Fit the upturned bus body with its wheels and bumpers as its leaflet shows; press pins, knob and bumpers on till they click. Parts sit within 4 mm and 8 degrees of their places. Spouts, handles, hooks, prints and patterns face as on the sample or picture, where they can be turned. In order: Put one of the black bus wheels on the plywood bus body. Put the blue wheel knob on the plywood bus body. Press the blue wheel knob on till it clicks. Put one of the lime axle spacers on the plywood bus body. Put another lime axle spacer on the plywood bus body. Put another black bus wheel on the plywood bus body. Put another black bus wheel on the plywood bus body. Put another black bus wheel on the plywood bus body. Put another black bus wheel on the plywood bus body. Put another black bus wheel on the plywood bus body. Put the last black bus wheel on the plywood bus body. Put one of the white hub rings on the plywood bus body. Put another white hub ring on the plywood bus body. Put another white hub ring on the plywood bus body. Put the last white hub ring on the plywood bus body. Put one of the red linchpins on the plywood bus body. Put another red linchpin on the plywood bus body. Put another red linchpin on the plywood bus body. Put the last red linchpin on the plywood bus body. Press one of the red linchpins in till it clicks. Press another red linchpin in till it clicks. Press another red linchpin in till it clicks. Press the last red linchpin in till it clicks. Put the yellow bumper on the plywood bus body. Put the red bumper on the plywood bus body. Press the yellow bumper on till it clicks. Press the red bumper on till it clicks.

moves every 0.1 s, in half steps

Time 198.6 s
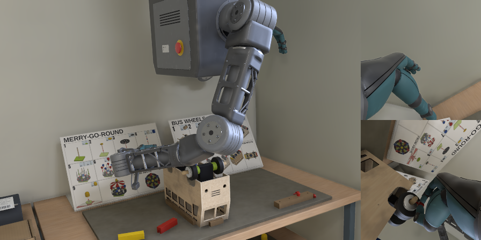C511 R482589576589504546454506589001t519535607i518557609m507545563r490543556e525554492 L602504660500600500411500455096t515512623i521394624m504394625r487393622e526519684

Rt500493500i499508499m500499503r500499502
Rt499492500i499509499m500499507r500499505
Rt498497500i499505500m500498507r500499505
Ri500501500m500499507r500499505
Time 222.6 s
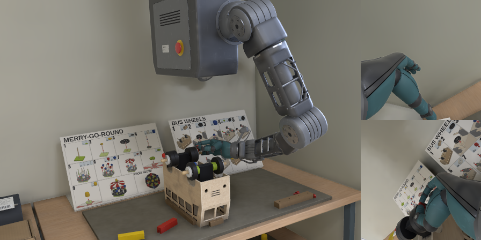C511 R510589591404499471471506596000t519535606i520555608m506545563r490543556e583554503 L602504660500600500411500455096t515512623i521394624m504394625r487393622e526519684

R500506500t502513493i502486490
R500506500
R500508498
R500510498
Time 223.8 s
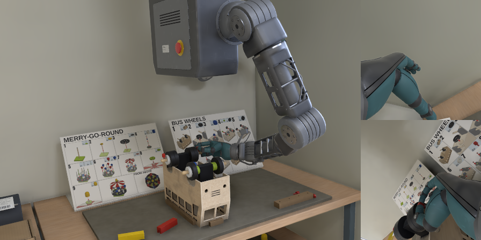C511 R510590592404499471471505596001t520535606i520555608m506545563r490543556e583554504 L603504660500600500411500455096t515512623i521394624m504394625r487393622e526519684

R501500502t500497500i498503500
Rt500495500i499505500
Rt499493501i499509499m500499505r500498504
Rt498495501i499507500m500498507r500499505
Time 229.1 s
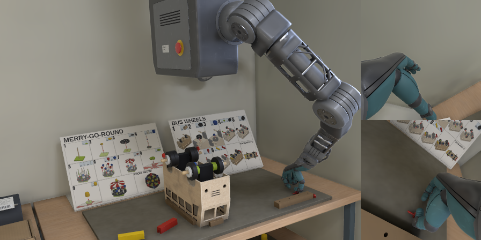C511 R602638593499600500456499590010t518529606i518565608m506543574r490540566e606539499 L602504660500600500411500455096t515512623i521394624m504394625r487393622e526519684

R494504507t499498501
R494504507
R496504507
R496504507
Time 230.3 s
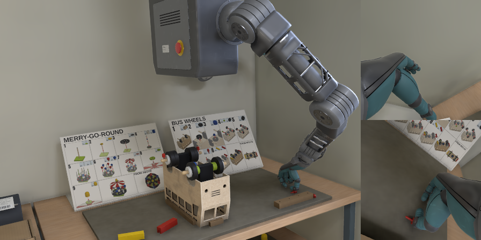C511 R599639598499600500456500590011t518528607i518565608m506543574r490540566e605540504 L602504660500600500411500455096t515512623i521394624m504394625r487393622e526519684

R494506507e502498509
R495506505
R497506505
R494506507
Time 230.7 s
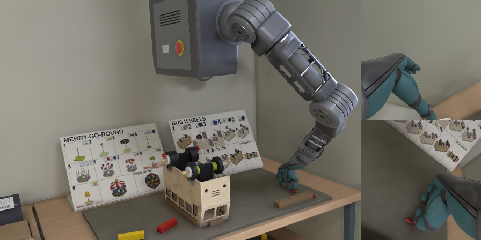C511 R598639600499600500456500590011t517528607i518565608m506543574r490540566e605540506 L602504660500600500411500455096t515512623i521394624m504394625r487393622e526519684

R495504505t499500500
R497502503
R498500500
Rt500501499
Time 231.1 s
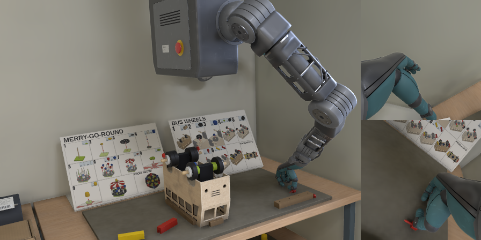C511 R598639600499600500456500590011t517528607i518565608m506543574r490540566e605540507 L602504660500600500411500455096t515512623i521394624m504394625r487393622e526519684

hold
R500500500
hold
Rt501500500
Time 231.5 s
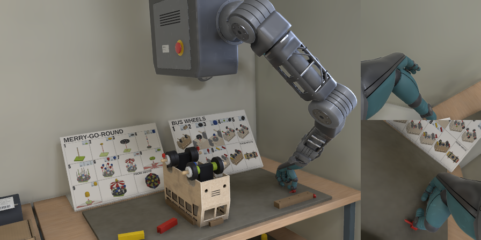C511 R598639600499600500456500590010t517529606i518565608m506543574r490540566e605540507 L602504660500600500411500455096t515512623i521394624m504394625r487393622e526519684

R500498498
R506488493500500502500
R514478487499500504500
R523478483495502513500
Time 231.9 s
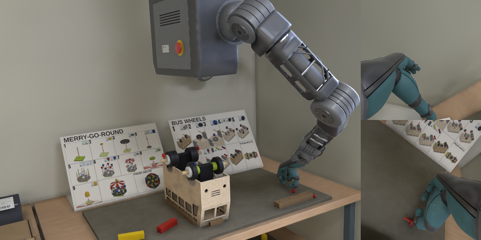C511 R600636599497600499456499590010t518529606i518565608m506543574r490540566e606539505 L602504660500600500411500455096t515512623i521394624m504394625r487393622e526519684

R528486480489502520500
R528490480487500526500
R525492482487500526500
R521494483491502520500
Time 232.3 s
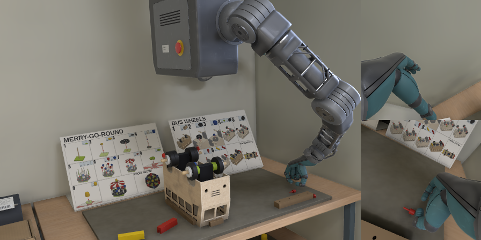C511 R604634594480598491457500590010t518529606i518565608m506543574r490540566e607538507 L602504660500600500411500455096t515512623i521394624m504394625r487393622e526519684

R516496487493502513500
R508498494
hold
R500500500
hold
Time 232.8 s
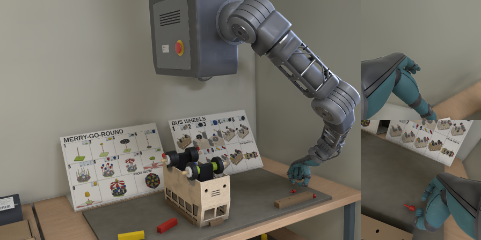C511 R606634593476597489457500590010t518529606i518565608m506543574r490540566e607538508 L602504660500600500411500455096t515512623i521394624m504394625r487393622e526519684

R499502498
R491512496500498502500
R482522491
R482530491
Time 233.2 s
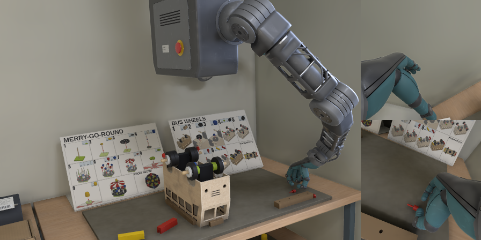C511 R604637592476596489456500590010t518529606i518565608m506543574r490540566e606539508 L602504660500600500411500455096t515512623i521394624m504394625r487393622e526519684

R488530491
R495522497
R498514500
hold
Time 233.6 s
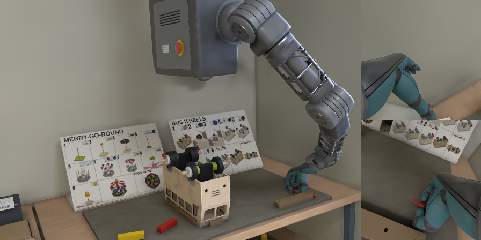C511 R602641591476596488456500590010t518529606i518565608m506543574r490540566e604541509 L602504660500600500411500455096t515512623i521394624m504394625r487393622e526519684

R500502500
hold
hold
Rt500505500i501495500
hold
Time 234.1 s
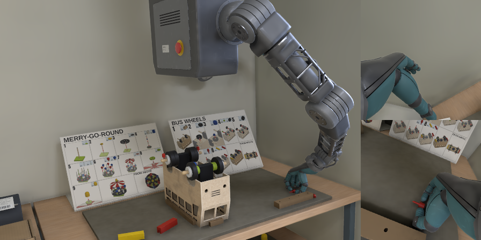C511 R602641591476596488456500590007t518531606i518563608m506543574r490540566e604541509 L602504660500600500411500455096t515512623i521394624m504394625r487393622e526519684

hold
Ri500495500
Rt500501500i500495500
Rt500497500i500495500
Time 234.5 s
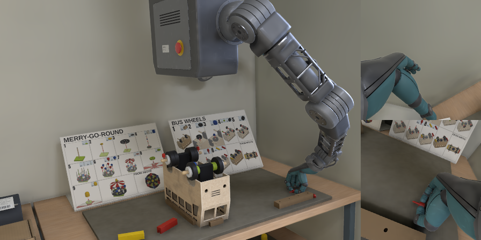C511 R602641591476596489456500590002t518534606i518558608m506543574r490540566e604541509 L602504660500600500411500455096t515512623i521394624m504394625r487393622e526519684

Rt500500499i500498499
Rt501505497i501496497m500500498r500501498
Rt501511495i502493495m500500497r500500497
R500502500t501511495i502492495m500500497
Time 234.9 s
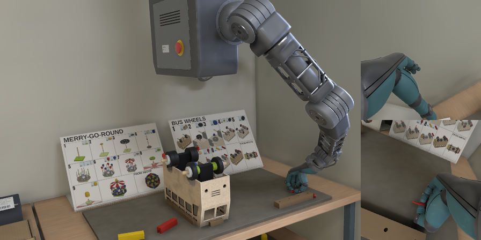C511 R602641591476596488456500590000t518535605i519556607m506543572r490540564e604541509 L602504660500600500411500455096t515512623i521394624m504394625r487393622e526519684

Rt501511496i502490495m500500497r500500497
Rm500500497r500500497
Rt501510495m500500497
Ri500490494m500500497r500500497
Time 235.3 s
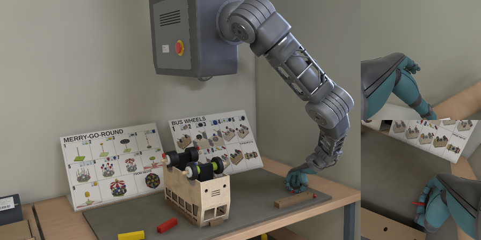C511 R603641591476596489456500590000t518535606i521556607m506543568r490540561e604541510 L603504660500600500411500455096t515512623i521394624m504394625r487393622e526519684

Rt501511494m500500497
hold
R500502500m500500497r500501498
hold
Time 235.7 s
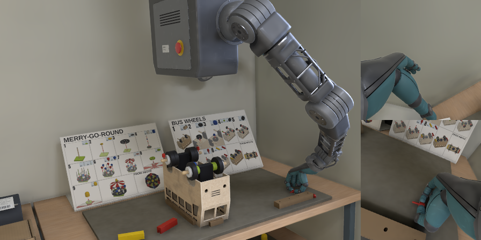C511 R603641591476596489456500590000t518535606i520556607m506543565r490541558e604541510 L602504660500600500411500455096t515512623i521394624m504394625r487393622e526519684

hold
R497474497t502517490i502485490m500501499r500501499
R491446496503500497500t504522485i504480485e527474457
R479428486507500487500t504523485i504479485
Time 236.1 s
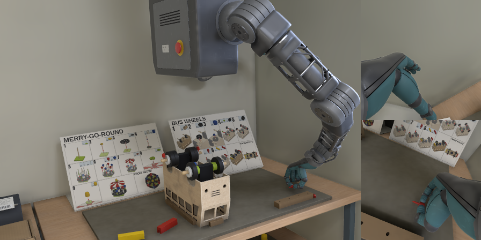C511 R601634590478597490456500590000t518536605i519556607m506544563r490542557e606539505 L602504660500600500411500455096t515512623i521394624m504394625r487393622e526519684

R460426478510500478500m500501499r500501499
R442428469514500470500
R436432469517498467500t503523485i505478484
R436440469519498468500
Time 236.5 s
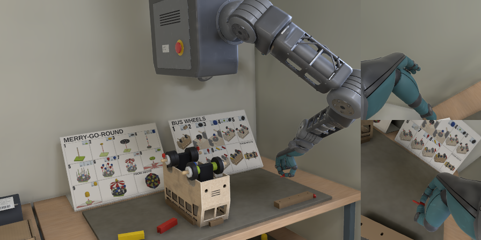C511 R591620585499600500456500590000t519536606i519556608m506545563r490543556e610531487 L603504660500600500411500455096t515512623i521394624m504394625r487393622e526519684

R435446471519498468500
R439452472519500466500
R443454473520500464500
R445458474520500464500
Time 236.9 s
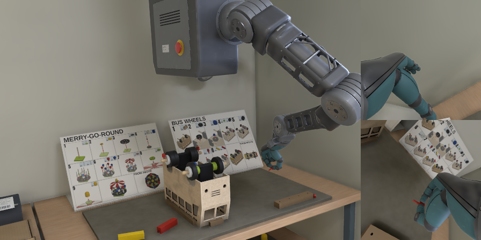C511 R580610579523596513456498590000t519537606i519556608m506545563r490543556e601531472 L602504660500600500411499455096t515512623i521394624m504394625r487393622e526519684

R445460472518500463500
R447462474518500463500
R447462474518500463500
R447462474518500463500
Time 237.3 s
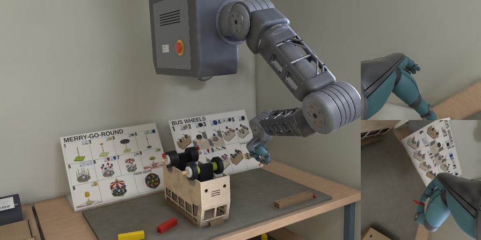C511 R569601574546586525456498590000t519537606i519556608m506545563r490543556e586533460 L602504660500600500411500455096t515512623i521394624m504394625r487393622e526519684

R447462472518500463500
R447464472518498463500
R445464472518498463500
R443464471518500463500e438488468
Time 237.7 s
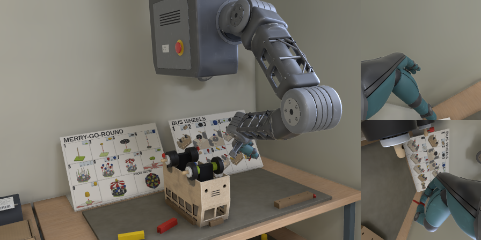C511 R559593569565568534455498589000t519537606i519556608m506545563r490543556e571532451 L602504660500600500411500455096t515512623i521394624m504394625r487393622e526519684

R441462471520500462500
R439462470520500462500
R436460469518500463500
R430460468518500463500
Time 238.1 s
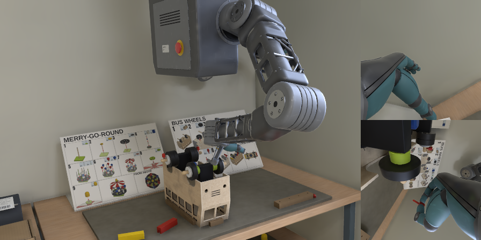C511 R547584563579545541455498589000t519537606i519556608m506545563r490543556e560530447 L602504660500600500411499455096t515512623i521394624m504394625r487393622e526519684

R425460462518498463500
R432472466516498469500
R449488475512500478500
R472498489507500487500
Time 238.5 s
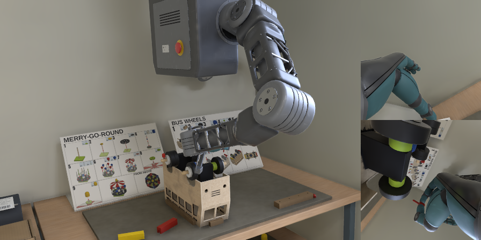C511 R535579557586525545454498589000t519537606i519556608m506545563r490543556e555530446 L602504660500600500411500455096t515512623i521394624m504394625r487393622e526519684

R491500496
hold
hold
Rt502522485i505478482
R500500500
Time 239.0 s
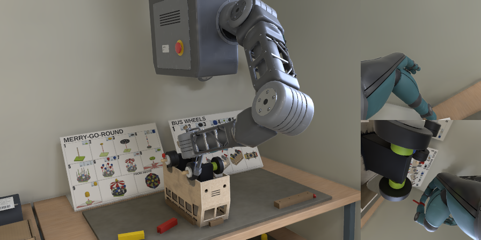C511 R534579557586524545454498589000t519537606i519556608m506545563r490543556e554530446 L602504660500600500411500455096t515512623i521394624m504394625r487393622e526519684

R500506500499500498500
R498520500497500489500
R496532501494500482500
R496536501
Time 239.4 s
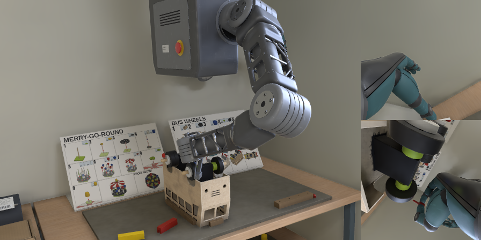C511 R534582556587519545454503589000t519537606i519556608m506545563r490543556e553532448 L602504660500600500411500455096t515512623i521394624m504394625r487393622e526519684

R496530499
R497520495
R493512494
hold
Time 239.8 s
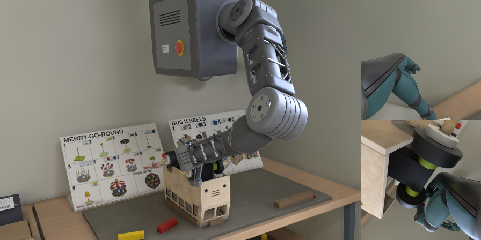C511 R533586556588518545454504589000t519537606i519556608m506545563r490543556e552534449 L602504660500600500411500455096t515512623i521394624m504394625r487393622e526519684

hold
R505498503
R509496504
R507496504
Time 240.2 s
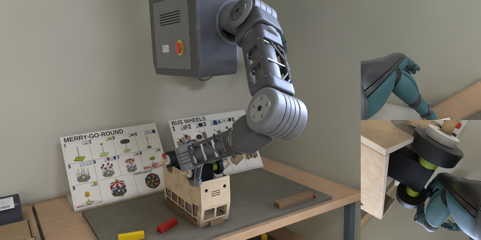C511 R534586556588518545454504589000t519537606i519556608m506545563r490543556e552534449 L602504660500600500411500455096t515512623i521394624m504394625r487393622e526519684

hold
hold
R500502500
R500504500
